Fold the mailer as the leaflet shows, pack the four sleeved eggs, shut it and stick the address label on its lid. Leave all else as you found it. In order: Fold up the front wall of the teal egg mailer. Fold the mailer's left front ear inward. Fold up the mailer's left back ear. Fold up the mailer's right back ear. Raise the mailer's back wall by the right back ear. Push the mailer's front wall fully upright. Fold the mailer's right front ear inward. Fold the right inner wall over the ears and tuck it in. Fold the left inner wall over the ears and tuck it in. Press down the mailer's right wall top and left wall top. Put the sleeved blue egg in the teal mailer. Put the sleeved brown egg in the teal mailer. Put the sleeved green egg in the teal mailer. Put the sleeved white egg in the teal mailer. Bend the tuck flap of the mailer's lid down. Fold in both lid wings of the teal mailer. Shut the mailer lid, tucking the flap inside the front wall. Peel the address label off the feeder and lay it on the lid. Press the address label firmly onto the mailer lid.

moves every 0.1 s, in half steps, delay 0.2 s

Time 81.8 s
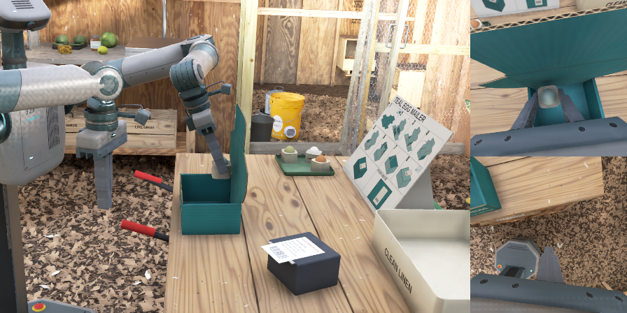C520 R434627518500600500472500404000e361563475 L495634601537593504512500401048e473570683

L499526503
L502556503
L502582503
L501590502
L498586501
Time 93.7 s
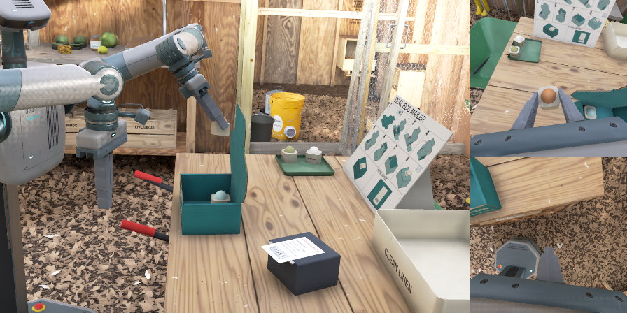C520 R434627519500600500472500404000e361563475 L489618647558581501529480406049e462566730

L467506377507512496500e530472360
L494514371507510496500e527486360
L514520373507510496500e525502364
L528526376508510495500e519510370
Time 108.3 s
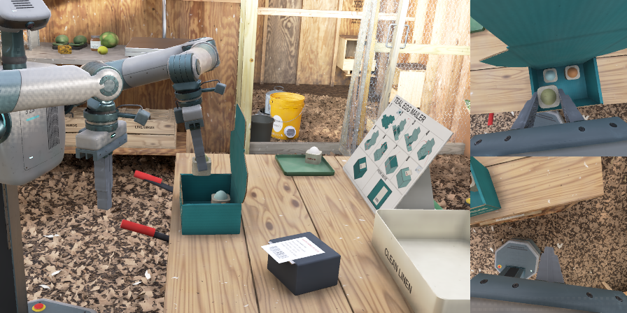C520 R434627518500600500472500404000e361563475 L481634600520598503512501401049e474572682

hold
hold
hold
L498528504500502500500
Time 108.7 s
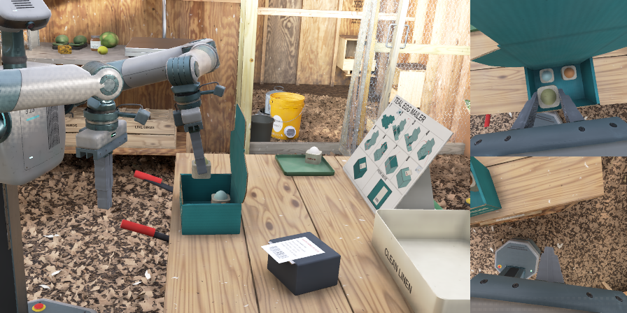C520 R434627519500600500472500404000e361563475 L481634599520598503512500401049e474572682

L499556506
L499584506
L499590503
L499586503
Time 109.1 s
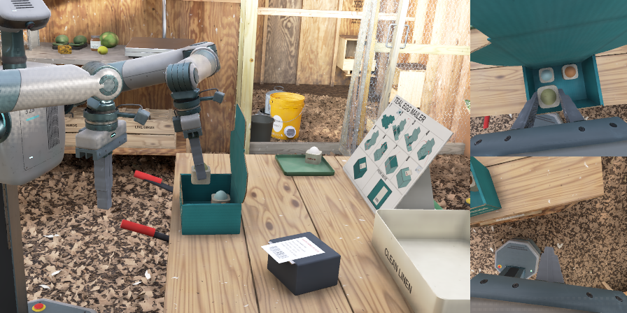C520 R434627518500600500472500404000e361563475 L481642599520598503511501401049e475577682

L497576502
L497554502
L498536504
L499522503
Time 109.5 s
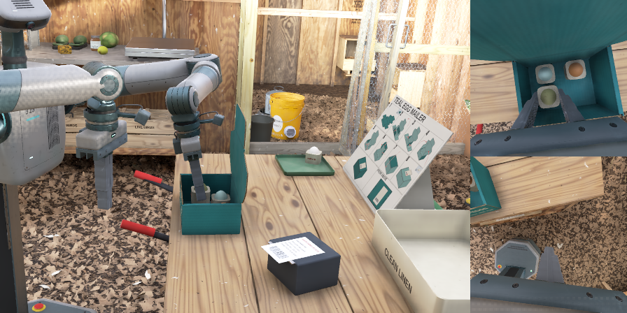C520 R434627518500600500472500404000e361563475 L481656599520598503511501401049e477585682

L499518503e501506497
L498512501e501504497
L498504501500500500516
hold
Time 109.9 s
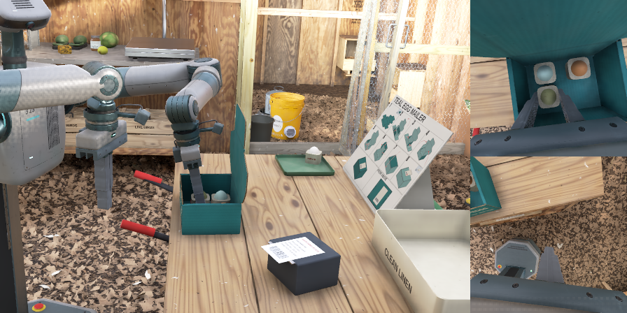C520 R434627518500600500472500404000e361563475 L481659599521598503511500401049e477587682

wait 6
L499498503
hold
hold
L498476504
L498450504
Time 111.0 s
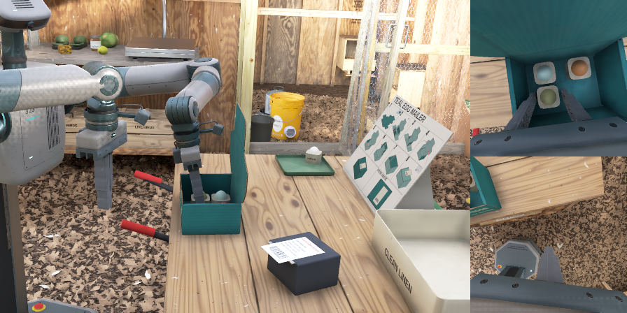C520 R434627518500600500472500404000e361563475 L481660599520598503511501401065e477587682

L499426503
L499412503
L499408503
L499408506499498498500
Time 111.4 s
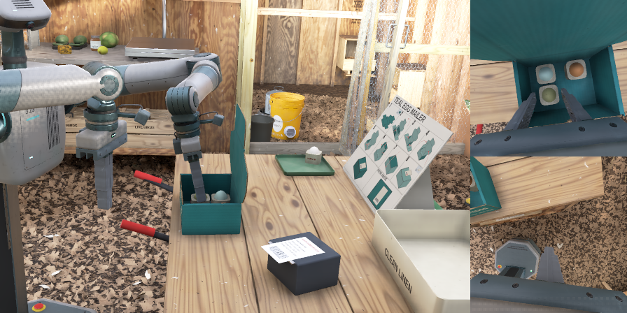C520 R434627518500600500472500404000e361563475 L481650599520598503511500401065e476581682

L497420521494490499500
L495436541490480499500
L493462564485470502500
L494486580481464503500
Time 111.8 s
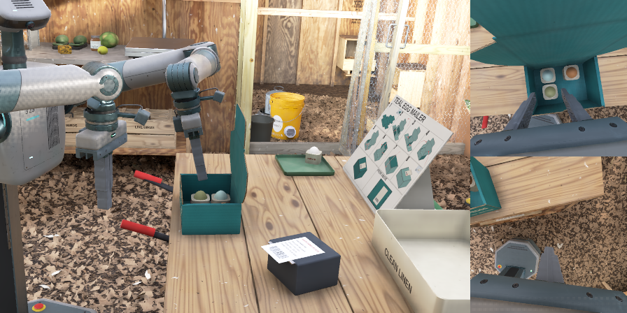C520 R434627518500600500472500404000e361563475 L481636602521598501516498401065e474574686

L492502588481460503500e493510609
L492510592481458503500
L494512591481456503500
L494512591482456505500
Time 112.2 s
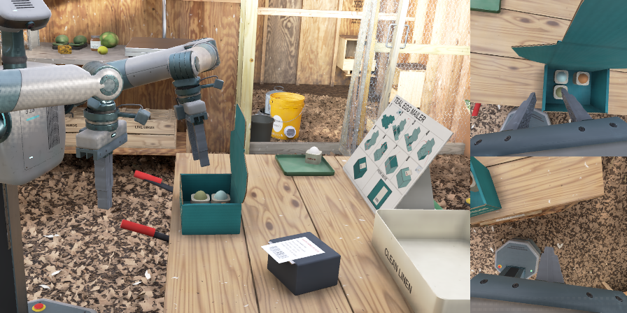C520 R434627519500600500472500404000e361563475 L480634616520598494538487408065e473574704

L498512591482456505500
L504512592482456505507
L511510592482456505500
L517508591482458505500
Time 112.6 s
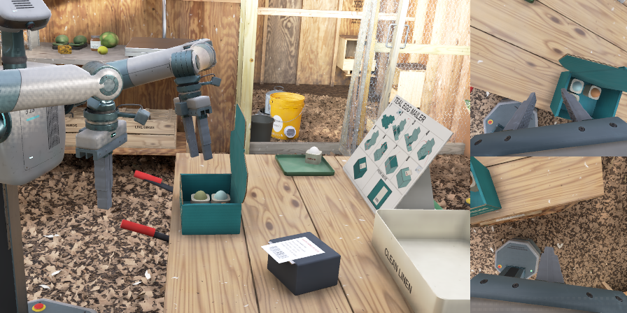C520 R434627518500600500472500404000e360563475 L480637631520597489560478423068e469579723

L524508591483458506500e454526600
L532508588484456505500
L540506586484456505500
L547504582484456505500
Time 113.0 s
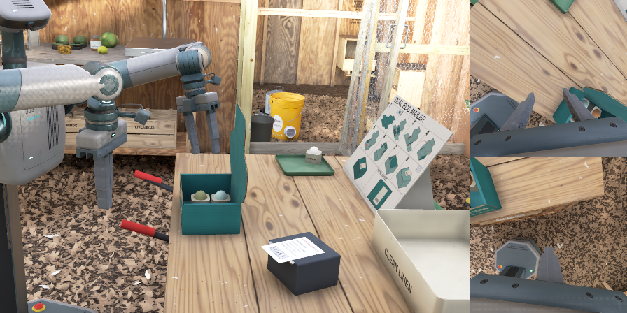C520 R434627519500600500472500404000e361563475 L484638647521596483578473444072e461584742

L556502578484456505500
L561500575484456505500
L565498570484456505500
L570498567484456505500
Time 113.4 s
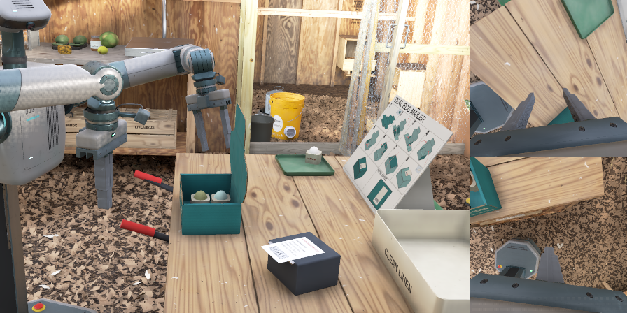C520 R434627519500600500472500404000e361563475 L493639660523595480591472469072e454589754

L573496563484456505500e478510526
L576496561486454504500e482506521
L577494558486454504500e486504516
L580494556485456502500
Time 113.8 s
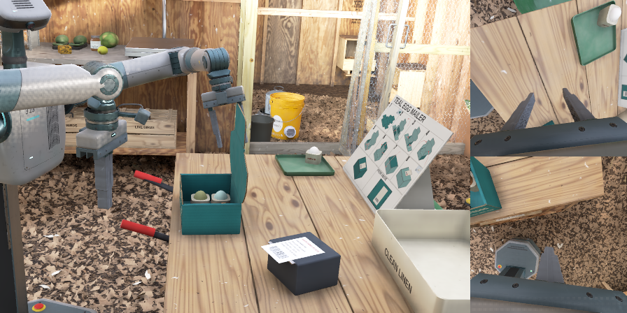C520 R434627519500600500472500404000e361563475 L506639671524594477597474497072e449591760

L582492552485456502500
L585494553485456502500
L586492550486454504500
L586492547485454502500
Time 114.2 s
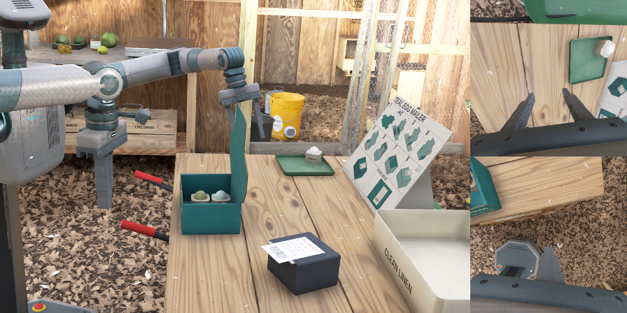C520 R434627519500600500472500404000e361563475 L520638680528593476594478524072e448592761

L587490544487454501500
L589490543487456501500
L590488542487456501500
L592488541486454500500
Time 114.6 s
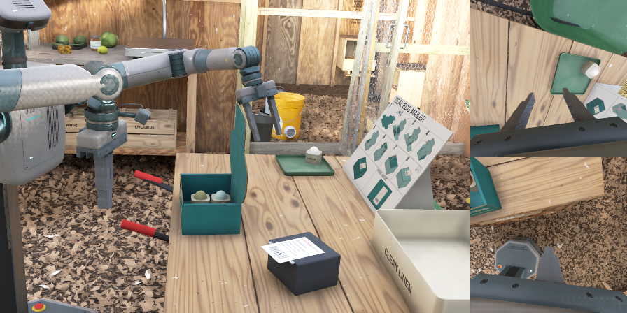C520 R434627519500600500472500404000e361563475 L535637688532592476585483551072e450593759

L592490541486454500500e528490466
L591490539486454500500e529492463
L591490539486456500500
L593490538485456498500
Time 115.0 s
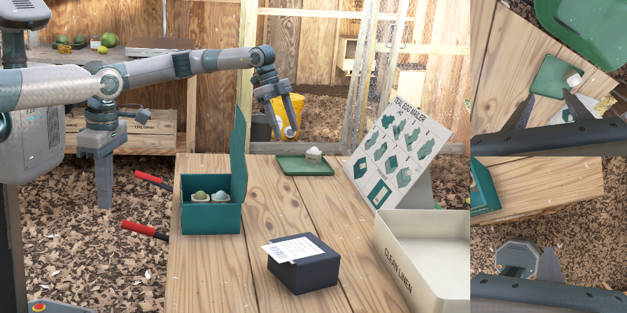C520 R434627519500600500472500404000e361563475 L551636696537590478568490572072e454592754

L593494538485456498500
L587500537486456497500
L569516530489466498500
L546528521492476495500
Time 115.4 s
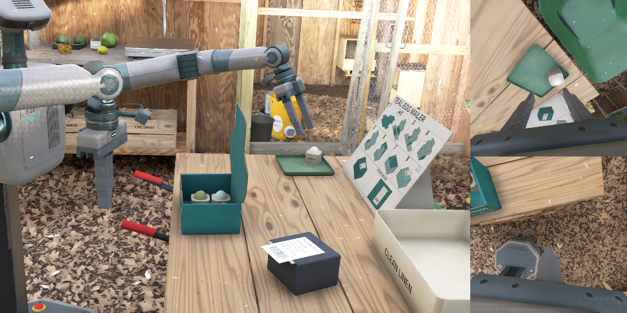C520 R434627519500600500472500404000e361563475 L567635702543588480547498588072e460592746

L524524511
L509512504498494497500
hold
hold
